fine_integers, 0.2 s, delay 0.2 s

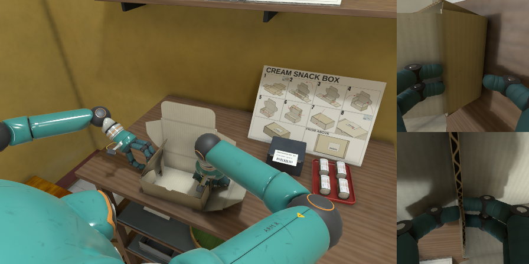R 528 -99 32, 33 11 -94, -6 99 10, 0, tips 0 -11 129, 12 5 130, -12 4 130. L 495 121 60, -5 -77 -64, 1 64 -77, 45, tips 0 33 130, 12 -31 130, -12 -29 129. Base. Camera -14 -330 676, 72 36 -59, 42 -91 -4
52777,-9899,3157,-637,28006,1527,0,0,-1059,12914,1152,485,12987,-1151,431,12995,49534,12143,5956,-561,-28031,13210,4540,0,3267,12964,1152,-3078,13028,-1151,-2890,12852,0,0,0

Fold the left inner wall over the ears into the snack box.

52670,-9699,2713,-701,28082,1633,0,0,381,12051,1152,-964,11819,-1152,-456,12470,49210,9089,5645,-291,-29690,10383,4943,0,3272,12965,1152,-3261,13045,-1151,-3476,13189,-2,5,0
